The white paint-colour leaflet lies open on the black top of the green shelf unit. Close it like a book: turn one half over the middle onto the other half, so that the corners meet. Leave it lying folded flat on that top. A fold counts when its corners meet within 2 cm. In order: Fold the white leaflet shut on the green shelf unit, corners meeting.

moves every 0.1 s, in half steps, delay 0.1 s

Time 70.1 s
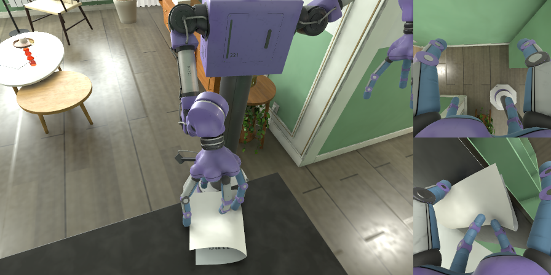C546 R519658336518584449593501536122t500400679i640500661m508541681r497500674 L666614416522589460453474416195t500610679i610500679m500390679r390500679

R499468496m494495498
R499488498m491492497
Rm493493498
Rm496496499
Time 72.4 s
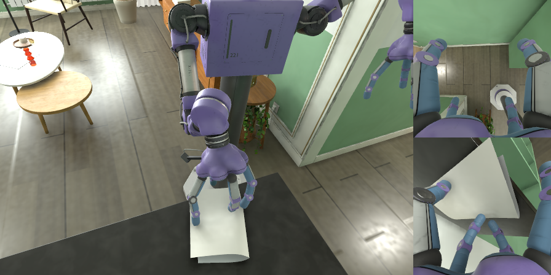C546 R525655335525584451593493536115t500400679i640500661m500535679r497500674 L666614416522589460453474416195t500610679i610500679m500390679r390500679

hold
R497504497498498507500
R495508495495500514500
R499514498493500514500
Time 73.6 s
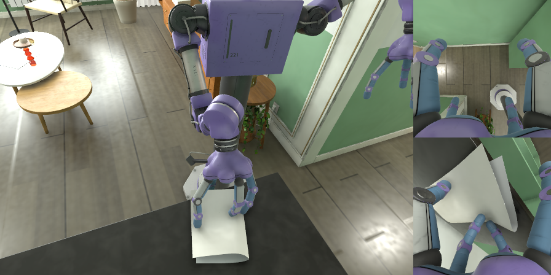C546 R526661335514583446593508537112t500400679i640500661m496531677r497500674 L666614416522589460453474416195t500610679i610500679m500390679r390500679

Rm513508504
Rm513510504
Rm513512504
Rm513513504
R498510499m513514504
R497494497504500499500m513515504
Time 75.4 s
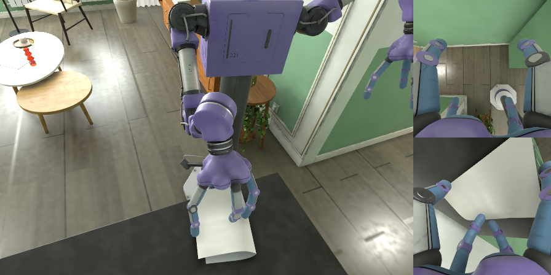C546 R525652327521584450593498537115t500400679i640500661m500535679r497500674 L666614416522589460453474416195t500610679i610500679m500390679r390500679

hold
hold
hold
R507506511499500502500
R515514519498500507500
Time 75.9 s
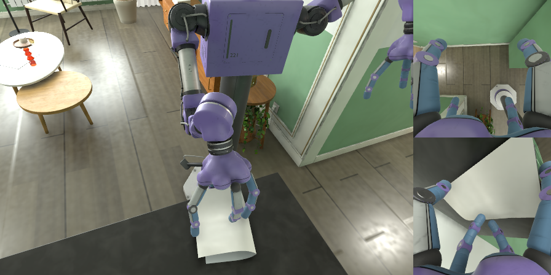C546 R525652327521584450593499537115t500400679i640500661m500535679r497500674 L666614416522589460453474416195t500610679i610500679m500390679r390500679

R515522517496502509500
R508528506496500509500
R504532501498500509500
R504530501498500507500
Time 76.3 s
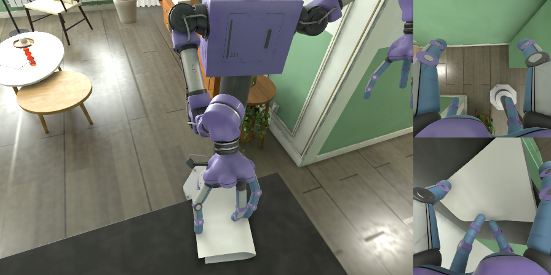C546 R527657330516584448593505537115t500400679i640500661m500535679r497500674 L666614416522589460453474416195t500610679i610500679m500390679r390500679

R505526503498500507500
R503518503497500505500
R501496502m502501501
R498472501m505503503
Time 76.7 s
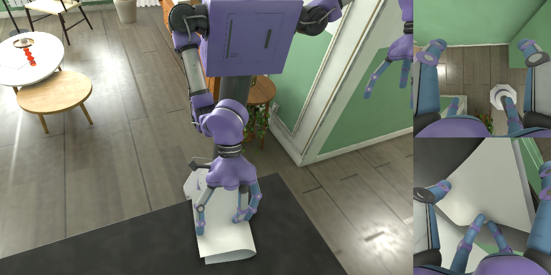C546 R528661330513583446593509536113t500400679i640500661m498533677r497500674 L666614416522589460453474416195t500610679i610500679m500390679r390500679

R496452507m505504503
R495446520m501501501
R493464537502500499500m498499499
R492484550
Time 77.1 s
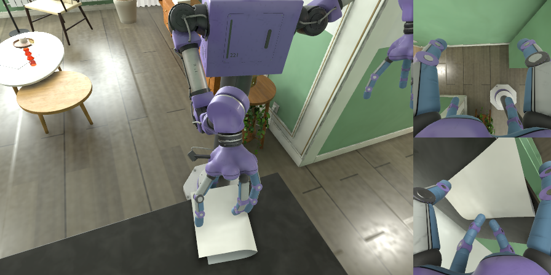C546 R527652333513583446593509536117t500400679i640500661m502537680r497500674 L666614416522589460453474416195t500610679i610500679m500390679r390500679

R491502552
R491510544
R494510524
R500506508
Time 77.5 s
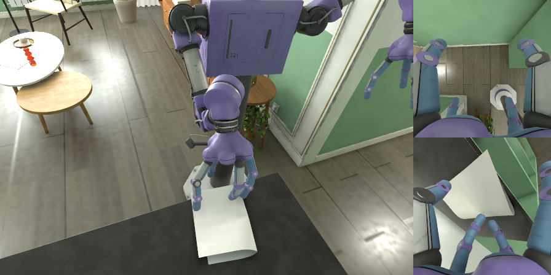C546 R525652343513583446593509536115t500400679i640500661m500535679r497500674 L666614416522589460453474416195t500610679i610500679m500390679r390500679

hold
hold
hold
R497514505499500498500
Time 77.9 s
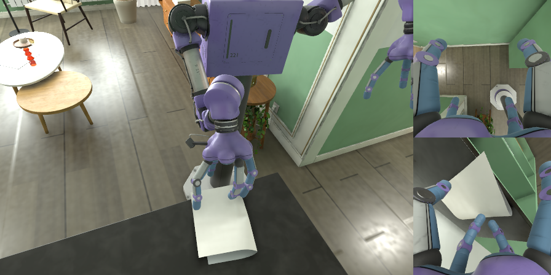C546 R525652343513584447593509536115t500400679i640500661m500535679r497500674 L666614416522589460453474416195t500610679i610500679m500390679r390500679

R494528510501500496500
R496536509501500498500
R501530502500500500500
R504518499
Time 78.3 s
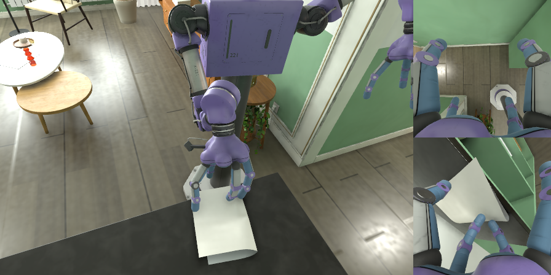C546 R525658345514584447593507536115t500400679i640500661m500535679r497500674 L666614416522589460453474416195t500610679i610500679m500390679r390500679

hold
hold
hold
hold
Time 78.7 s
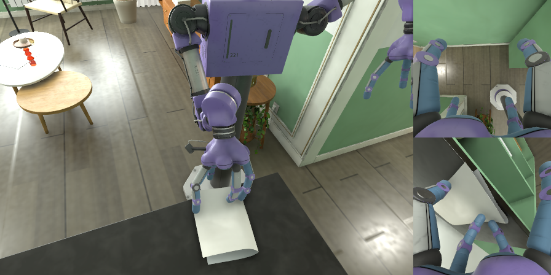C546 R525659344514584447593507536115t500400679i640500661m500535679r497500674 L666614416522589460453474416195t500610679i610500679m500390679r390500679

hold
hold
hold
hold
